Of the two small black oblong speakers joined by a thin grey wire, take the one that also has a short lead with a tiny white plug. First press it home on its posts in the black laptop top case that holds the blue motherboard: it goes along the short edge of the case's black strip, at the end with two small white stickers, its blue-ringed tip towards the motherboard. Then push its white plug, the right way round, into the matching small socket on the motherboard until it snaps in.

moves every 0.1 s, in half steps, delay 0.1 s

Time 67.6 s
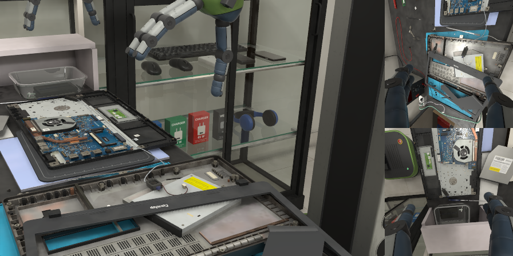C521 R430540515500600500413500450126t500425646i512574647m488574647e488454543 L496540414459588476576548544126t500575645i512426647m488426647e581484463

R504496501 L502498502
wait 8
L502498500500498500500t500499500i500501500m500501500
L499498494497486505500t500491500i500509500m500509500
L498496486495472509500t500488500i500512500m500512500
L497494482494462511500t500489500i500511500m500511500
L499494482494460513500t500489500i500511500m500511500
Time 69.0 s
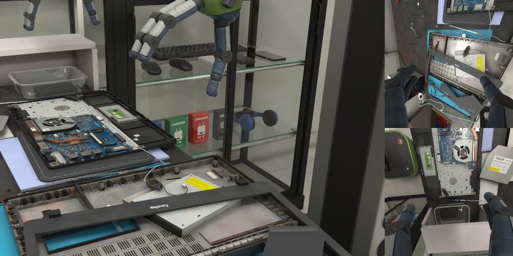C521 R430540515500600500413500450126t500425646i512574647m488574647e488454543 L495540413459587472571550549116t500567646i512435647m488435647e581484463

L499494482494460513500t500489500i500511500m500511500
L499494484494460513500t500489500i500511500m500511500
L502494486496460513500t500489500i500511500m500511500
L504494487496458513500t500489496i500511495m500511495
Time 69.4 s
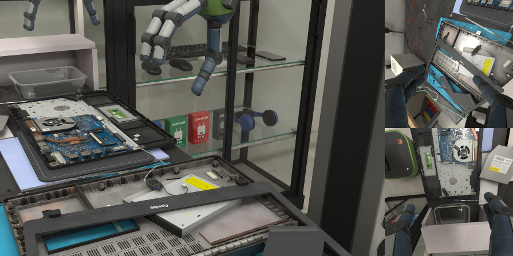C521 R430540515500600500413500450126t500425646i512574647m488574647e488454543 L495539409461582459553557563089t500553646i512448647m488448647e583484464

L504494489498458513500t500489492i500511491m500511491
L507494491500458514500t500487485i500513485m500513485
L507494493500460514500t500488487i500512488m500512488
L507496495500460514500t500489492i500511493m500511493
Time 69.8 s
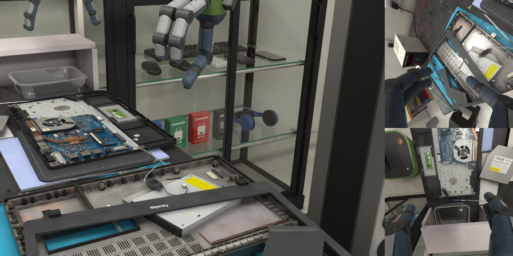C521 R430540515500600500413500450126t500425646i512574647m488574647e488454543 L495538407467579448530561573057t500538638i512464638m488464638e584485465

L508496497502460514500t500490497i500509498m500509498
L510496498504460513500t500494497i500504498m500504498
L510498500504460513500t500497500i500503500m500503500
L509498503506460513500t500496498i500503499m500503499
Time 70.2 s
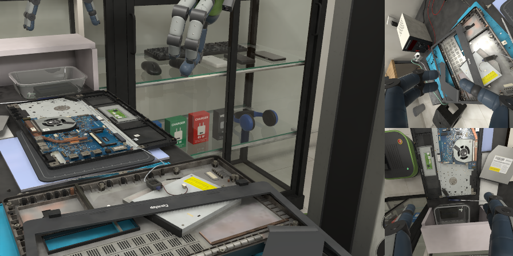C521 R430540515500600500413500450126t500425646i512574647m488574647e488454543 L496538406475577442506561579033t500525629i512475630m488475630e586486466

L509500505506460513500t500490496i500507498m500507498
L509498507509460515500t500498500i500501500m500501500
L510500508509460515500t500503502i500499501m500499501
L510500508511462514500t500505503
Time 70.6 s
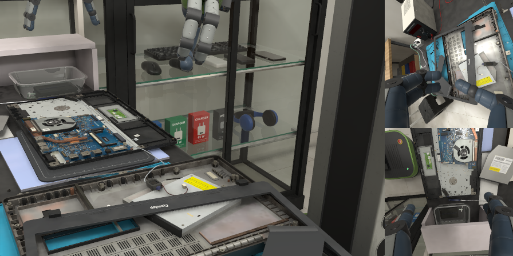C521 R430540515500600500413500450126t500425646i512574647m488574647e488454543 L498538406484578440481557580022t500519627i512480629m488480629e587486467

L510500510511462514500
L508500513511462514500
L507502515513462514500
L507502517515462514500
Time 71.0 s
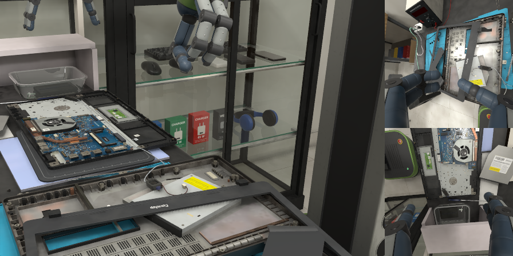C521 R430540515500600500413500450126t500425646i512574647m488574647e488454543 L500538408491581442457549575029t500523629i512478630m488478630e589487468

L505502517515462514500
L505502519515462514500
L504502522515464514500
L502502522517464515500
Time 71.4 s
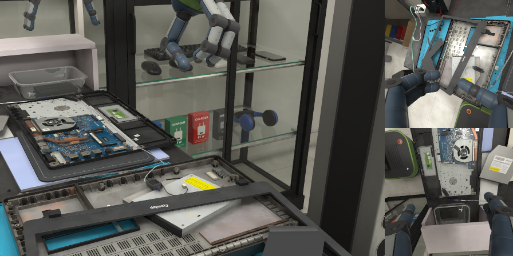C521 R430540515500600500413500450126t500425646i512574647m488574647e488454543 L500539411497585448436538566029t500524629i512478630m488478630e590487469

L502502524519464515500
L500502524519464515500
L500502524519464515500
L497500527521466515500
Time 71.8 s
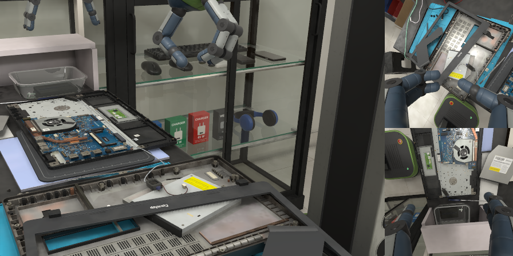C521 R430540515500600500413500450126t500425646i512574647m488574647e488454543 L501539415500591458419525553029t500524629i512478630m488478630e591487470

L495500527521466515500
L493498530521466515500
L493498530523466514500
L493498530523468514500
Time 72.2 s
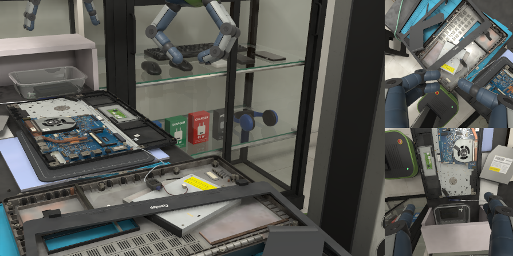C521 R430540515500600500413500450126t500425646i512574647m488574647e488454543 L499540420500595470408512536029t500524629i512478630m488478630e593488471

L491496530525468514500
L489494530525468516500
L487492531525468516500
L487492531523470514500
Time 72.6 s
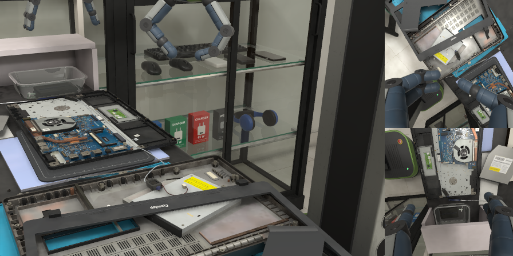C521 R430540515500600500413500450126t500425646i512574647m488574647e488454543 L497539426496599484402499518029t500524629i512478630m488478630e594488472

L492494522516480509500
hold
hold
hold
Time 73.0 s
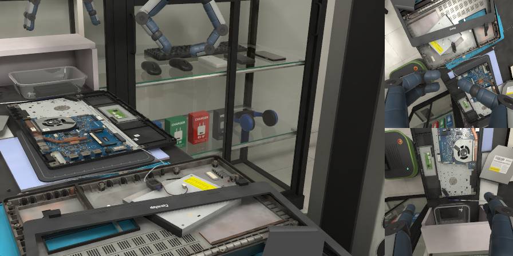C521 R430540515500600500413500450126t500425646i512574647m488574647e488454543 L495539430491599494400491503029t500524629i512478630m488478630e595488472

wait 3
L504498501
hold
L504498501
hold
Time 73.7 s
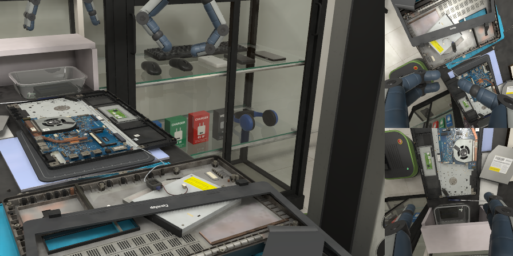C521 R430540515500600500413500450126t500425646i512574647m488574647e488454543 L496539430491599495400491503029t500524629i512478630m488478630e595488472

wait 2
R504502501 L502502502
R504512501e496508499 L502514502e498514498
R504528501e498526498 L502530502e498530498
R502544502e495538497 L502546500e498544498
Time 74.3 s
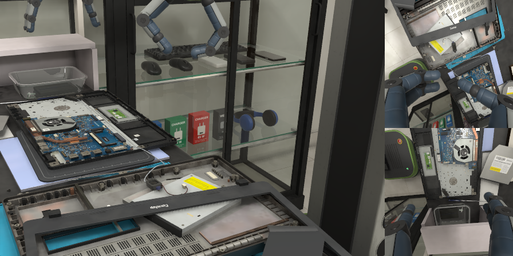C521 R430542515500600500413500450126t500425646i512574647m488574647e488454542 L496540431491599494400491503029t500524629i512478630m488478630e595489473

R502556502e487532494 L502558500e498550498
R502558502e487532494 L500558500e498550498
R504554501e491536495 L502556500e498550498
R504548501e496544499 L502548502e498550498
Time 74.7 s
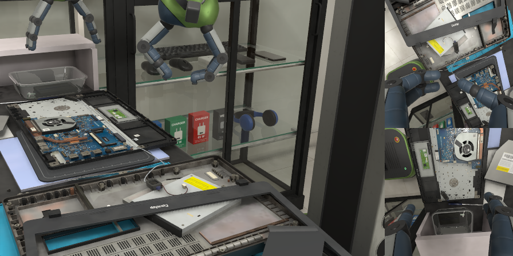C521 R430552515500600500413500450126t500425646i512574647m488574647e487461542 L496551430491599495400492503029t500524629i512478630m488478630e595497473

R504546501e496546499 L502548502e498550498
R505548503e496544499 L502548502e498550498
R505548503e496544499 L502548500e496550499
R502544502e498546498 L500546500e496550499
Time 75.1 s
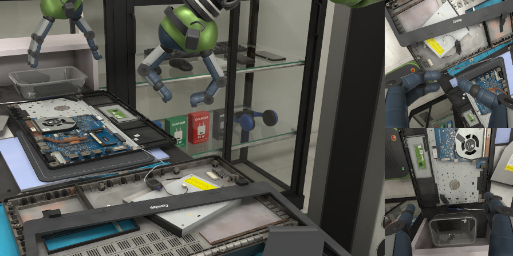C521 R430562515500600500413500450126t500425646i512574647m488574647e487470542 L496560431491599495400491503029t500524629i512478630m488478630e596507473

R502536502e507560503 L500538500e496550499
R504522501e507548503 L502524502e496538499
Re504524501
hold
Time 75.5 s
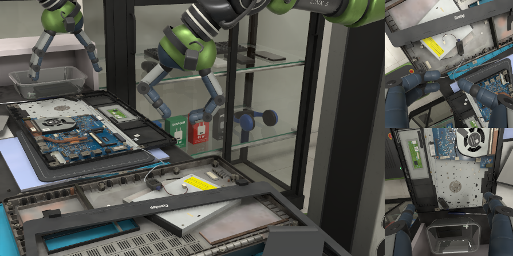C521 R430568515500600500413500450126t500425646i512574647m488574647e488481543 L496566430491599494400491503029t500524629i512478630m488478630e595515473

hold
L502500500
R502498502
L500500500
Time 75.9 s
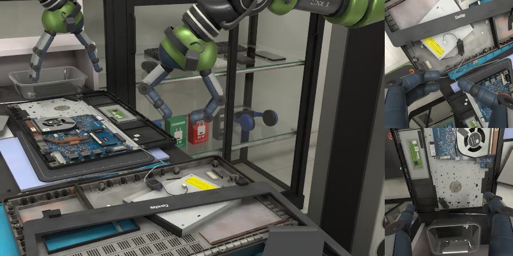C521 R430568515500600500413500450126t500425646i512574647m488574647e488482543 L496566430491599494400491503029t500524629i512478630m488478630e595516473

L490510492497494494500
L476528480491486483500t500499500i500501500m500501500
L462542468485480474500
L455546463482478469500
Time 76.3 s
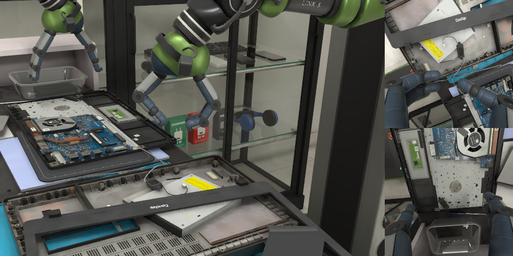C521 R430568515500600500413500450126t500425646i512574647m488574647e488481543 L493569428498600491400498498028t500523629i512478630m488478630e592515471

L455546461482478469500
L459546462483478471500
L473548470486482478500
L488548478491488485500
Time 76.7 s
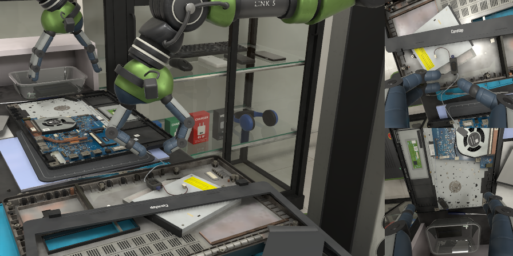C521 R430568515500600500413500450126t500425646i512574647m488574647e488481543 L486578421519597482403516484027t500523629i512479630m488479630e574509466

L500538488
hold
L504504497
hold
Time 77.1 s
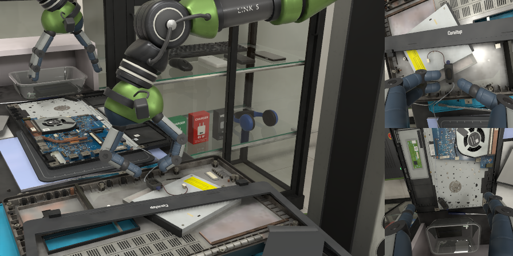C521 R430568515500600500413500450126t500425646i512574647m488574647e488482543 L485584419524595481404520480027t500523629i512479630m488479630e567505463

hold
L502500500
L504510499498500500500
L508520497
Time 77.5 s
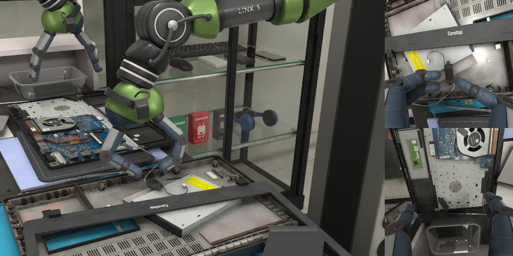C521 R430568515500600500413500450126t500425646i512574647m488574647e488482543 L485585418524595481404520480027t500523629i512479630m488479630e567505463

L508522497
L508518497
L506514497
L506510499
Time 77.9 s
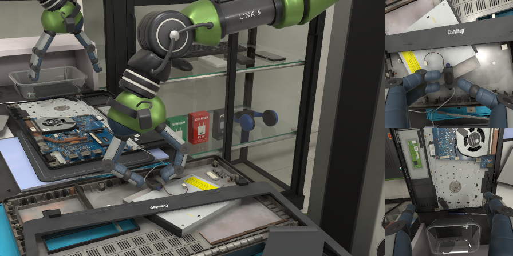C521 R430568515500600500413500450126t500425646i512574647m488574647e488481543 L486588418524595480404520480027t500523629i512479630m488479630e566505463

L504506499
hold
hold
hold
Lt500495500i500505500m500505500
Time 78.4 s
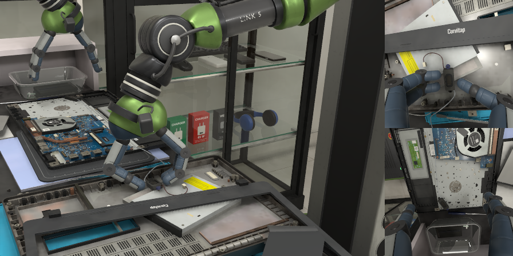C521 R430568515500600500413500450126t500425646i512574647m488574647e488481543 L486590417524595480404520480027t500522629i512479630m488479630e566505463

hold
Lt500501500m500505500
Lt500503500i500505500m500505500
Lm500505500
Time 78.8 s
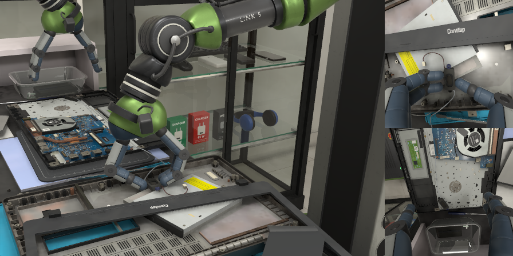C521 R430568515500600500413500450126t500425646i512574647m488574647e488481543 L486590417524595480404520480020t500520629i512483630m488484630e566505463

Lt500501500i500505500m500505500
Li500505500m500505500
Li500505500m500505500
Li500505500m500505500
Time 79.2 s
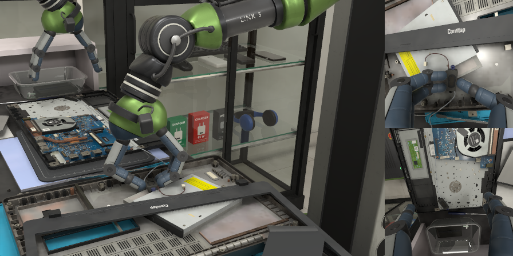C521 R430568515500600500413500450126t500425646i512574647m488574647e488481543 L486590417524595480404520480015t500522629i512489630m488490630e566505463

Li500499500m500499500
Lt500497499i500500499m500500499
hold
hold
hold
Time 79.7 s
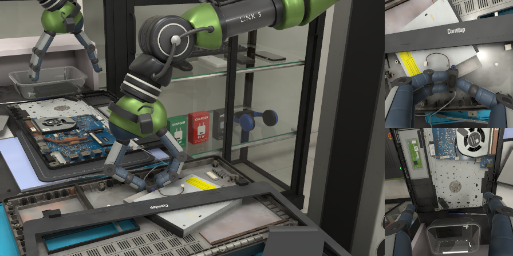C521 R430568515500600500413500450126t500425646i512574647m488574647e488481543 L486590417524595480404520480014t500521629i512490630m488490630e566505463

hold
L502496502
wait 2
L502496500
L502494500
L500494502
L500492502
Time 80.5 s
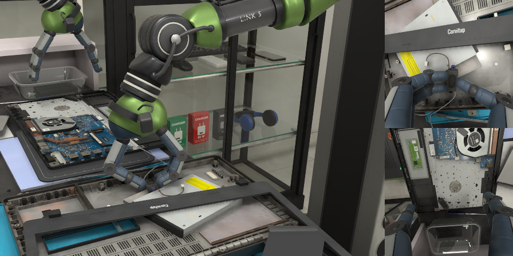C521 R430568515500600500413500450126t500425646i512574647m488574647e488482543 L486589417524595480404520480014t500521629i512490630m488490630e566505463

L500488502
L502482502
L502478502
L500476502
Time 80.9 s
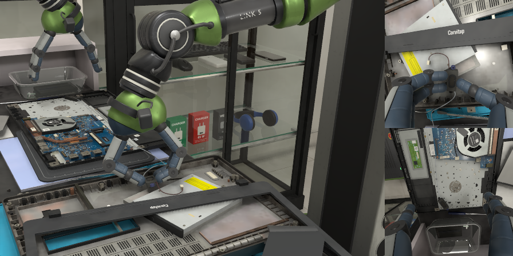C521 R430568515500600500413500450126t500425646i512574647m488574647e488482543 L486587418524595480404520480014t500521629i512490630m488490630e567505463

L500478502
L500484500
hold
L502496500
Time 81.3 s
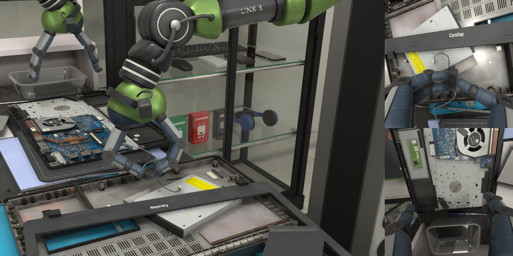C521 R430568515500600500413500450126t500425646i512574647m488574647e488481543 L486584418524595480404520480014t500521629i512490630m488490630e568506463

hold
hold
hold
hold
